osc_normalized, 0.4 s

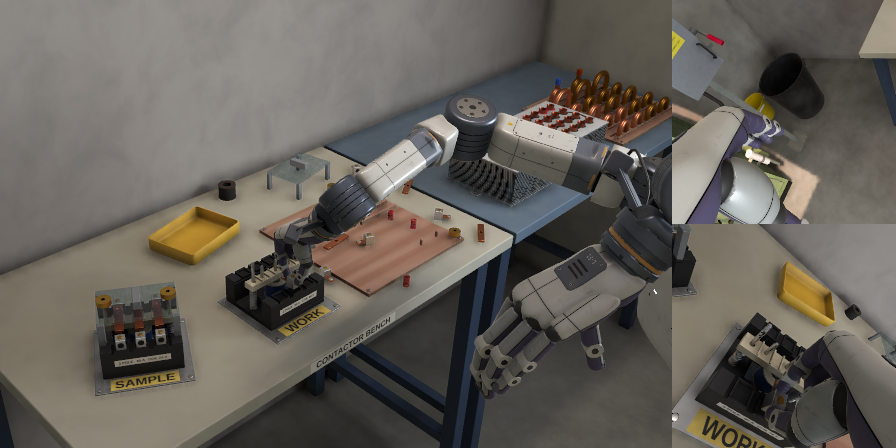R 690 -291 79, 2 -4 -100, 58 -81 4, 5, tips 15 32 124, 16 60 125, 6 45 63, -10 43 56, -22 42 51. L 527 337 390, 0 0 -100, -100 0 0, 96, tips 15 12 123, 21 -106 124, 4 -106 125, -13 -107 122, -28 -104 102. Base. Camera 836 895 904, -16 -84 -51, -99 17 3

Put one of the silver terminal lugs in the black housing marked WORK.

[-0.010, 0.003, -0.043, 0.020, -0.003, -0.031, 1.00, 0.000, 0.000, 0.000, 0.000, 0.000, 0.000, 0.000, 0.000, 0.000, 0.000, 0.000, 0.000, 0.000, 0.000, 0.000, 0.000, 0.000, 0.000, 0.000, 0.000, 0.000, -1.00, 0.000, 0.000, 0.000, 0.000, 0.000, 0.000, 0.000, 0.000, 0.000, 0.000, 0.000, 0.000, 0.000, 0.000, 0.000, 0.000, 0.000, 0.000]
